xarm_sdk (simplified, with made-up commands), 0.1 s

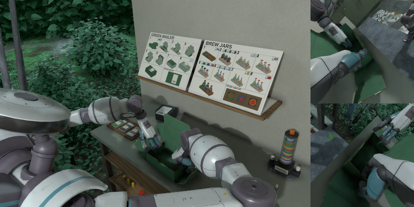R 723 -131 18, 16 -29 -95, 15 95 -26, 0, tips 24 41 134, 29 66 135, 9 57 78. L 745 145 67, 21 24 -95, 12 96 27, 0, tips 83 -118 99, 33 -101 130, 7 -105 137. Camera -79 -652 918, 67 58 -46, 63 -77 -7
right.set_servo_cartesian([722.8, -131.4, 18.1, -164.5, 11.3, 174.0])
right.set_gripper_position(2)
right.move_thumb(24.5, 40.8, 133.8)
right.move_index(28.9, 66.4, 135.2)
right.move_middle(8.5, 56.6, 77.9)
left.set_servo_cartesian([744.7, 145.1, 67.1, 164.2, 9.8, 170.0])
left.set_gripper_position(0)
left.move_thumb(83.3, -117.6, 98.5)
left.move_index(32.8, -100.6, 129.9)
left.move_middle(7.0, -104.6, 137.4)

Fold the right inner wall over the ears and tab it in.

right.set_servo_cartesian([723.9, -131.6, 16.7, -164.6, 11.3, 173.9])
right.set_gripper_position(83)
right.move_thumb(24.5, 32.8, 133.8)
right.move_index(26.9, 78.4, 135.2)
right.move_middle(8.5, 56.6, 80.9)
left.set_servo_cartesian([745.1, 146.5, 59.4, 162.5, 9.7, 169.6])
left.move_thumb(83.0, -118.1, 98.9)
left.move_index(34.4, -103.2, 131.1)
left.move_middle(7.0, -104.9, 137.4)
